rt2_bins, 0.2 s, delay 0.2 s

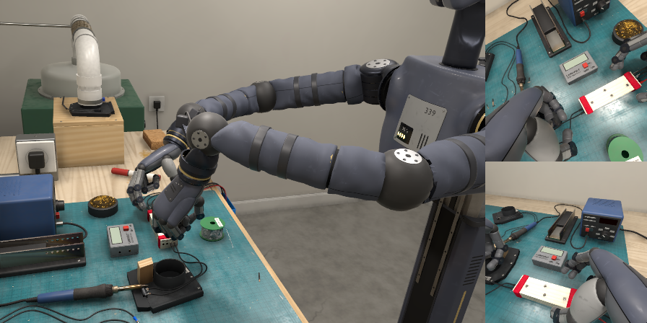R 690 -107 54, -1 59 -81, 100 1 0, 54, tips 14 12 124, 24 81 125, 5 81 125, -10 40 61, -22 39 56. L 663 30 68, -41 -22 -89, -91 -3 42, 6, tips 17 -32 106, 18 -62 108, 7 -44 74, -10 -40 66, -21 -39 60. Camera 860 745 533, -36 -85 -39, -93 35 9

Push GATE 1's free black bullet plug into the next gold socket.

0 129 118 140 128 128 128 112 128 128 128 128 128 128 128 128 128 128 128 129 128 128 129 128 129 132 128 128 128 240 128 128 128 128 128 128 128 128 128 128 128 128 128 128 128
